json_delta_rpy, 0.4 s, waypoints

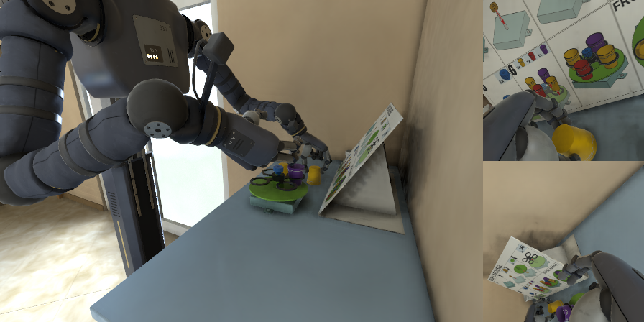R 490 -89 258, 0 100 0, 77 0 -64, 64, tips 15 7 124, 24 86 125, 6 86 125, -10 40 66, -21 39 60. L 491 295 50, 0 0 -100, -94 -35 0, 36, tips 15 -21 125, 24 -72 126, 6 -72 125, -10 -40 66, -21 -39 60. Base. Camera 634 -495 336, -46 83 -30, 88 47 -4

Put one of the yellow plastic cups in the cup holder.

{"right": {"position": {"x": -3.0, "y": 3.9, "z": -0.1}, "thumb": {"thumb_x": 0.1, "thumb_y": 0.4, "thumb_z": 0.0}, "index": {"index_x": 0.0, "index_y": 0.2, "index_z": 0.0}, "middle": {"middle_x": 0.0, "middle_y": -0.4, "middle_z": 0.0}, "ring": {"ring_x": -0.1, "ring_y": 0.1, "ring_z": -0.3}, "little": {"little_x": 0.3, "little_y": 0.0, "little_z": 0.1}}, "left": {"position": {"x": 0.0, "y": 0.0, "z": 6.9}, "grip": 0.19, "thumb": {"thumb_x": 1.0, "thumb_y": -14.5, "thumb_z": -3.3}, "index": {"index_x": -1.2, "index_y": 7.1, "index_z": -1.2}, "middle": {"middle_x": 0.0, "middle_y": 5.2, "middle_z": -1.6}, "ring": {"ring_x": 0.0, "ring_y": 0.0, "ring_z": -3.0}, "little": {"little_x": 1.0, "little_y": 0.0, "little_z": -3.0}}}
